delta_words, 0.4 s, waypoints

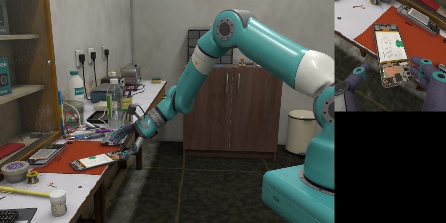R -142 328 861, -79 59 -16, -39 -29 87, 66, tips 0 -41 122, 10 40 123, -10 39 123. Camera 369, 0 25 97, 100 1 0

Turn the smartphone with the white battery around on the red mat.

R right 8 away 3 tipaway 2 open 1t500499500i500501500m500500500
